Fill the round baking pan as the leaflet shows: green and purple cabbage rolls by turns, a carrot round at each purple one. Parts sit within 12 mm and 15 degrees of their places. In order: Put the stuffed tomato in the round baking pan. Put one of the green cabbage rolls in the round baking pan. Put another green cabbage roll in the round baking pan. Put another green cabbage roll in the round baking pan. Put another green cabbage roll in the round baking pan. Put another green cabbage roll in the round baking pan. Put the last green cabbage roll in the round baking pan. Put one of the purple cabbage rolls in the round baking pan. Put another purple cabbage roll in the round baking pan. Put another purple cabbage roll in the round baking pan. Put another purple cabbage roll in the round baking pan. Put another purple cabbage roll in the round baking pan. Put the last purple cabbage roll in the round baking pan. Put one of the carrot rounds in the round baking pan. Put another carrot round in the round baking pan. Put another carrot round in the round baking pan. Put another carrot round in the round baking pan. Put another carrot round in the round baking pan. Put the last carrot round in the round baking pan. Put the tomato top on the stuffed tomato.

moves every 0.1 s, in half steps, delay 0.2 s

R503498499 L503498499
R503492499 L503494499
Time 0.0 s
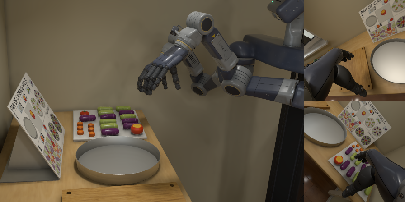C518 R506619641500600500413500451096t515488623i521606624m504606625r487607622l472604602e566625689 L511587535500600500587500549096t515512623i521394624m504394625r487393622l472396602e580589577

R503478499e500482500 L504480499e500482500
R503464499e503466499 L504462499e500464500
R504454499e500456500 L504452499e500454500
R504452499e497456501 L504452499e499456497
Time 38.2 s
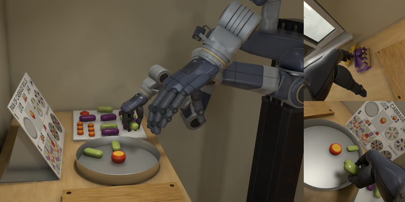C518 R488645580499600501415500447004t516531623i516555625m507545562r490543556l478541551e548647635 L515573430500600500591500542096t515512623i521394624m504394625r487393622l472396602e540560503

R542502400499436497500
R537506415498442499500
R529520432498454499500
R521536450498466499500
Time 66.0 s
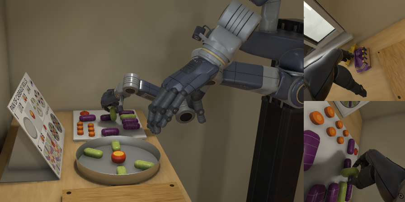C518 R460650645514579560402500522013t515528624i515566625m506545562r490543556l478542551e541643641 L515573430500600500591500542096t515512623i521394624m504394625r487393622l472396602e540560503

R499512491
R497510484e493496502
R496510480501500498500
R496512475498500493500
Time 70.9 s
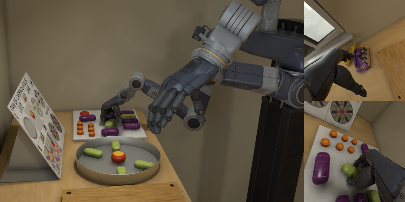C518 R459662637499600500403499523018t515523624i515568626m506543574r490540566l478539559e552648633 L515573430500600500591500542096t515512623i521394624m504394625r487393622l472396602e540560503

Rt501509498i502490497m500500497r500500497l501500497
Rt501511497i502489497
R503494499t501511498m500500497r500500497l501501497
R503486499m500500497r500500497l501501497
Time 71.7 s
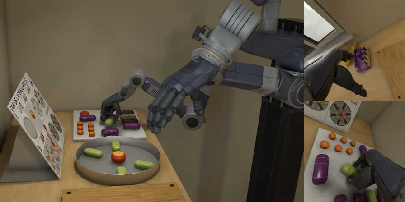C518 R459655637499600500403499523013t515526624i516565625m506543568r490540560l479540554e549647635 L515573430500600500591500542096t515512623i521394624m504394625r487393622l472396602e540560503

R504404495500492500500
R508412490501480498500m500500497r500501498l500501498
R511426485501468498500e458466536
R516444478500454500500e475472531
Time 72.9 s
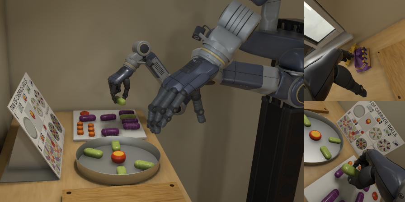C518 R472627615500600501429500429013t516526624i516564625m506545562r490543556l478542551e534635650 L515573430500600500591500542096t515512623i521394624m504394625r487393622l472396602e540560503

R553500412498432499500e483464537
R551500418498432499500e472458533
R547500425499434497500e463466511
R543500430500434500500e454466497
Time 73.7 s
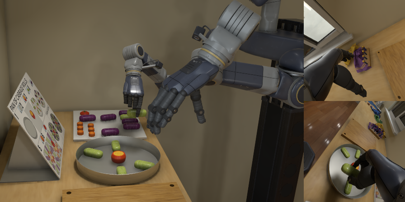C518 R491627583499600500525501403013t516526624i516564625m506545562r490543556l478542551e520620656 L515573430500600500591500542096t515512623i521394624m504394625r487393622l472396602e540560503

R518540472500448500500e475494475
R513558481498462499500e493514477
R508574488498476499500e510526484
R506584496500490500500
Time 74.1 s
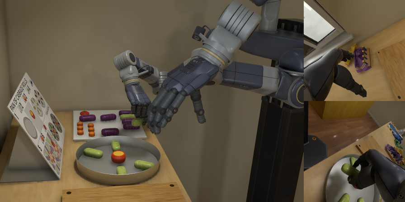C518 R495639576500600500563500422013t516526624i516564625m506545562r490543556l478542551e515618652 L515573430500600500591500542096t515512623i521394624m504394625r487393622l472396602e540560503

R504584499500498500500
R502576501
R500562500
R502548501
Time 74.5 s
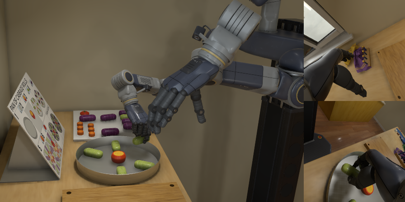C518 R496655576500600500565499424013t516526624i516564625m506545562r490543556l478542551e521626650 L516573430500600500591500542096t515512623i521394624m504394625r487393622l472396602e540560503

R502534501
R502520501
R502510501e497496501
hold
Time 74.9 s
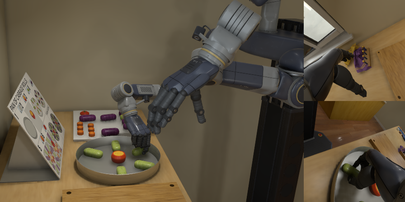C518 R496663576500600500565500424013t516526624i516564625m506545562r490543556l478542551e524629650 L515573430500600500591500542096t515512623i521394624m504394625r487393622l472396602e540560503

Rt502510498i500492498
hold
hold
Rt501505499i501496499
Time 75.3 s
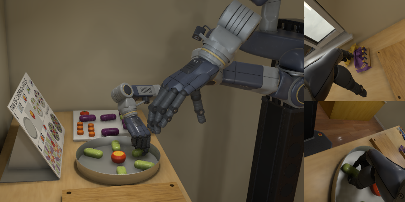C518 R496664576500600500565500424013t516527624i515564625m506545562r490543556l478542551e524628650 L515573430500600500591500542096t515512623i521394624m504394625r487393622l472396602e540560503

R502498501t499500500i501500500
R502496501t500498500i501501500
R502494501t500497500i500502500
R502488501t500496500i500503500
R502476501t500495500i500506500m500499503r500499502l500499501
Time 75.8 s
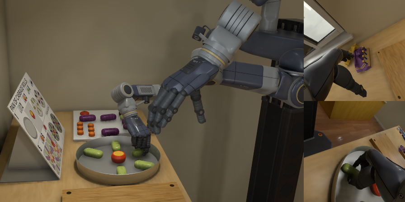C518 R496663576500600500565500424017t516524624i516566625m506545562r490543556l478542551e524628650 L515573430500600500591500542096t515512623i521394624m504394625r487393622l472396602e540560503

R501458504i500506500m500499506r500496504l501498505
R501444511t500499500r500499505l500499504
R497442528500502500500i499502500m500500506r500499503l501498504
R492452550500506500500m500500506r500501504l501499504e502478532
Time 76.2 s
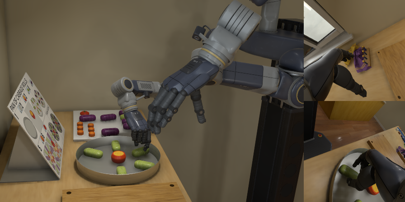C518 R495655577500600500565500424024t515520624i516573625m506544567r490540559l478540554e521625651 L515573430500600500591500542096t515512623i521394624m504394625r487393622l472396602e540560503

R487470576500510500500l501499504e515468556
R482488597500512500500m500500503r500501503l500501503e533468564
R479498613500516500500r500500502l500500502e545466568
R476504621501518498500l500500501e550474559
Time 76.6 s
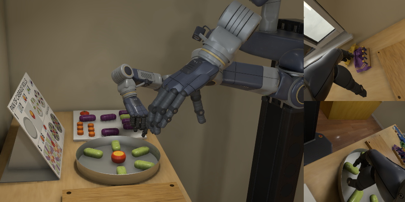C518 R491648596500600499558500419023t516521624i515573625m507544573r490542564l479539559e525620662 L515572430500600500591500542096t515512623i521394624m504394625r487393622l472396602e540560503

R475508623503522499500r500499501e549470555
R476512621502524501500m500500501r500499501e548466550
R478514621500524500500e543478536
R478512621500522500500e533486522
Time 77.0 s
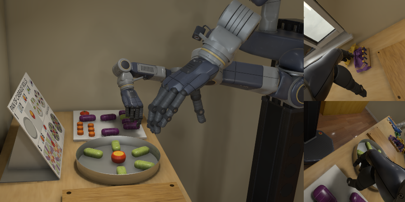C518 R485650623500600500543500410023t516521624i515573625m507544574r490541565l479539560e537613675 L515573430500600500591500542096t515512623i521394624m504394625r487393622l472396602e540560503

R477512619502518501500e520484517
R478510615502516501500e508480513
R481508599502512501500e499480510
R486506578502510501500e494482506
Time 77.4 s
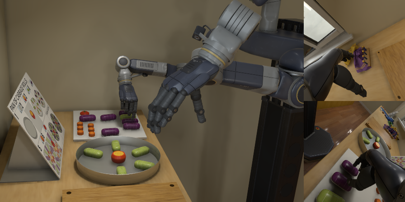C518 R480653649500600499530499405023t516521624i515573625m507544574r490540566l479539560e543609679 L515572430500600500591500542096t515512623i521394624m504394625r487393622l472396602e540560503

R491502552
R494500530502504501500
R498500512
hold
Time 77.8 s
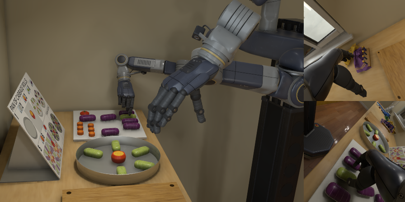C518 R477654660500600499526499403023t516521624i515573625m507544574r490540566l479539560e542607680 L515573430500600500591500542096t515512623i521394624m504394625r487393622l472396602e540560503

R503498499
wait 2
R503506499
R503516497
R503528497
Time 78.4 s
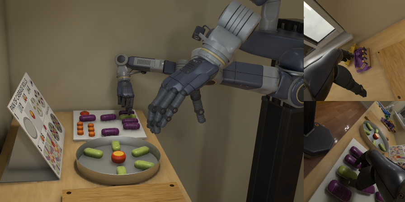C518 R477654660500600500526500403023t516521624i515573625m507544574r490540566l479539560e542607680 L515573430500600500591500542096t515512623i521394624m504394625r487393622l472396602e540560503

R503532499500502500500
R503524499
R503514499
R503506499
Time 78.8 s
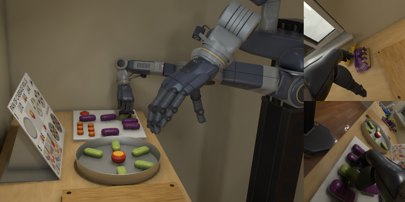C518 R477660660500600500525500403023t516521624i515573625m507544574r490540566l479539560e542610679 L515573430500600500591500542096t515512623i521394624m504394625r487393622l472396602e540560503

hold
hold
Rt499504500i500496500
Ri500495500
Rt500504500i500495500
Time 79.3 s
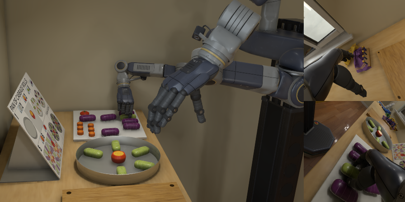C518 R477662660500600500525500403022t515521624i515572625m507544574r490540566l479539560e542610679 L515573430500600500591500542096t515512623i521394624m504394625r487393622l472396602e540560503

Rt500504500i500495500
Rt500502500i500497500
Rt501506499i501493498m500500498r500500499l500500499
Rt501510498i502489497m500500497r500500497l501500497
Rt501511497m500500497
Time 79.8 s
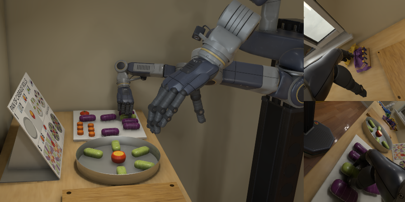C518 R477662660500600500525500403017t515524624i515569626m507544574r490540566l479539560e542610679 L515573430500600500591500542096t515512623i521394624m504394625r487393622l472396602e540560503

Rt500512497i501489497m500500497r500500497l501501497
R503488499m500500497r500500497l501501497
R503476499t501510498m500500497
R503456497500502500500m500500497r500500497l500500498e501480511
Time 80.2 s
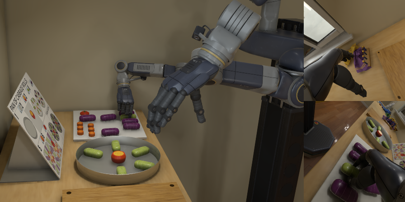C518 R477662660500600500525500403014t515527624i515566625m507544570r490540562l479539556e542610679 L515573430500600500591500542096t515512623i521394624m504394625r487393622l472396602e540560503

R503440492500506500500
R500438481500518500500m500500497r500501497l500500498
R496446467500532500500
R492464449500548500500t501510498m500500497l500501498
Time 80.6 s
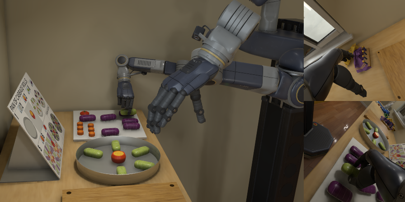C518 R477651659500600500521500402012t515527624i515565625m507544567r490540559l479540554e544607681 L515573430500600500591500542096t515512623i521394624m504394625r487393622l472396602e540560503

R489482433499560502500r499501499e535528497
R487494415500566500500e532532492
R483498399500568500500m500501499r500501499l500501499e522536486
R482498386499568502500e508534482
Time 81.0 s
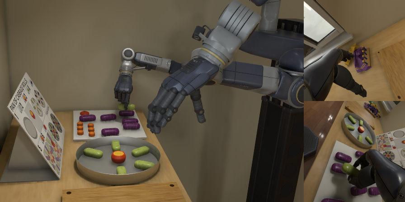C518 R475645646500600501482501402012t515528624i515565625m507544564r490542557l479541551e550612681 L515573430500600500591500542096t515512623i521394624m504394625r487393622l472396602e540560503

R480498379499568502500
R479498375499568502500
R479498375497568501500
R479498377497566501500
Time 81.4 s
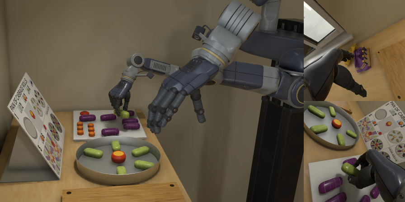C518 R470645617501600501430501428012t515528624i515565625m507545563r490542556l478541551e548618676 L515573430500600500591500542096t515512623i521394624m504394625r487393622l472396602e540560503

R478498378499566502500
R478500378501566503500
R479500377502568501500
R478500378500568500500e382488369
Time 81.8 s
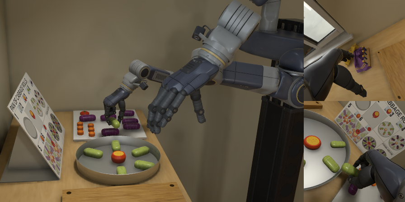C518 R465645594501600500406500465012t515528624i515565625m507545563r490542556l478541551e527621662 L515573430500600500591500542096t515512623i521394624m504394625r487393622l472396602e540560503

R479498381501566503500e398478358
R480498385501566503500e420474344
R482498390500568500500e443470339
R485500402500568500500e465466347
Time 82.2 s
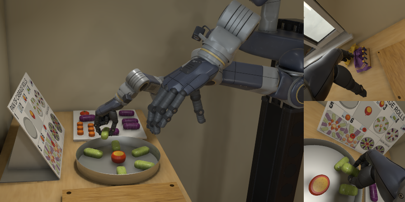C518 R460645567500600500401500515012t515528624i515565625m507545563r490542556l478541551e505618631 L515573430500600500591500542096t515512623i521394624m504394625r487393622l472396602e540560503

R488502418499564502500e486466360
R492514436499556502500e503474385
R495532454499546502500t500510497r499501499e512482409
R496548473499530502500
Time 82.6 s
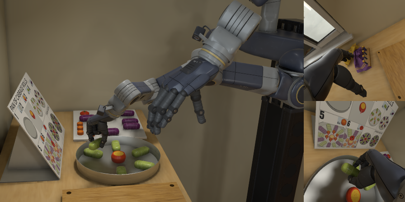C518 R456646546500600500421500561012t515528624i515565625m507545563r490542556l478541551e502611600 L515573429500600500591500542096t515512623i521394624m504394625r487393622l472396602e540560503

R499558489500514500500
R501556498500504500500
R502546501
R502530501
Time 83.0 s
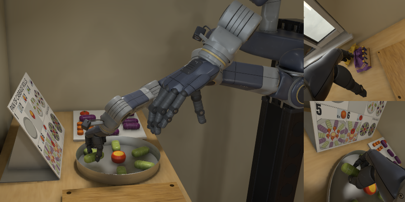C518 R456657541500600501435500576012t515528624i515565625m507545563r490543556l478542551e505612592 L516573429500600500591500542096t515512623i521394624m504394625r487393622l472396602e540560503

R501518503
R501508503
hold
hold
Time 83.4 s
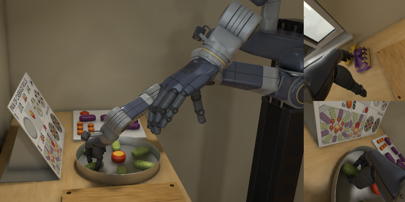C518 R456664541500600500434500575012t515528624i515565625m507545563r490543556l478542551e506614592 L516573430500600500591500542096t515512623i521394624m504394625r487393622l472396602e540560503

hold
hold
R501498503
R501498504
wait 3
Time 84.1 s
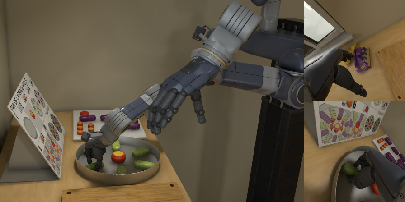C518 R456664541500600500434500575012t515528624i515565625m507545563r490543556l478542551e506614592 L516573430500600500591500542096t515512623i521394624m504394625r487393622l472396602e540560503

Rt500505499i501494499
R502496501t500501500i500499500
R501494503t500499500i500501500
R501494503t500498500i500502500
R501486503t500497500i500503500
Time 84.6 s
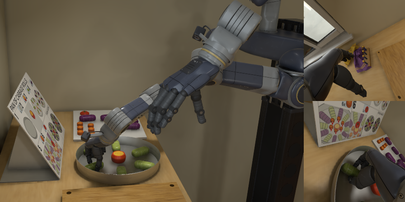C518 R456664541500600500434500575014t515527624i515567625m507545563r490543556l478542551e506614592 L516573430500600500591500542096t515512623i521394624m504394625r487393622l472396602e540560503

R502476501t500497500i500503500
R503458503
R504442508500496500500t500497500i500502500m500499504r500499504l500499503
R505442516500484500500t500497500i500502500m500498507r500499503e482486530
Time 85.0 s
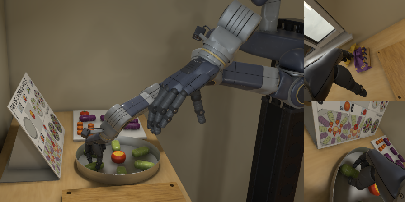C518 R456656541500600500434500575019t515524624i515570625m507545563r490543556l478542551e505613593 L516573429500600500591500542096t515512623i521394624m504394625r487393622l472396602e540560503

R506452527500472500500i500502500m500498507r500498507l501498506
R510470539500458500500m499500506r500499504l501499503
R514488551500446500500i500501500m499501504r500500504
R517498567500438500500m500501503r500500502l500500502
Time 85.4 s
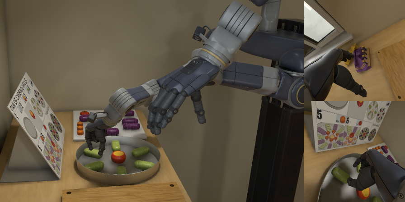C518 R457648547499600500420499560021t514521624i515572625m507543571r490541562l478539556e502613604 L516573429500600500591500542096t515512623i521394624m504394625r487393622l472396602e540560503

R520500579501434498500r500500502e523528630
R522502590501434498500r500500502e541524641
R527504600500434500500r500500502l500500502
R530506610500434500500e602552623
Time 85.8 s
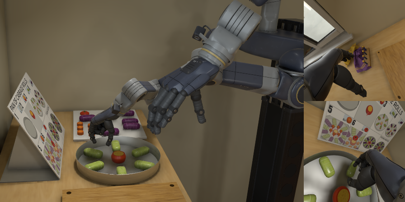C518 R461648566500600500400500508023t514521624i515573625m507544574r490541565l478539558e507620633 L515573430500600500591500542096t515512623i521394624m504394625r487393622l472396602e540559503

R531506614501434498500r500499501l501500501e626562596
R528506617500436500500
R527506619500436500500
R528508622500434500500
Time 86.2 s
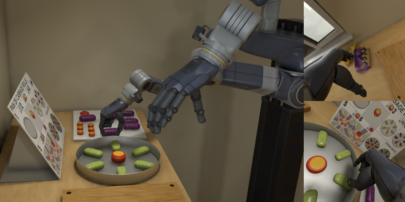C518 R468650591500600500409500459023t514521624i515573625m507544574r490540566l479539559e533630657 L516573430500600500591500542096t515512623i521394624m504394625r487393622l472396602e540560503

R530508622502434501500
R530508622503434499500
R529508620501432498500
R526508610501430498500
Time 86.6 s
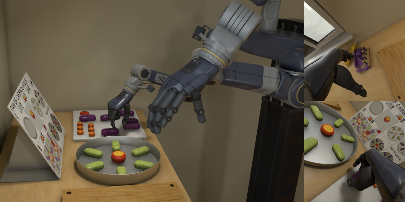C518 R474652618499600500440499420023t514521624i515573625m507544574r490540566l479539559e552626671 L516573430500600500591500542096t515512623i521394624m504394625r487393622l472396602e540560503

R524508597503432499500
R520504583503432499500
R518502572501434498500
R515502556501442496500e461450521
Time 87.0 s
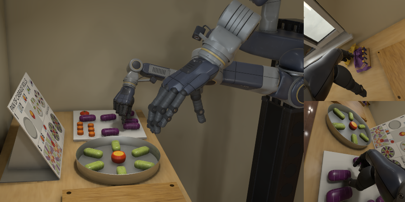C518 R478653638499600499488499401023t514521624i515573625m507544574r490540566l479539559e553619677 L515573430500600500591500542096t515512623i521394624m504394625r487393622l472396602e540560503

R512500544503452499500e464454518
R511500531503464499500e474472508
R507500517501478498500
R504498508502490501500
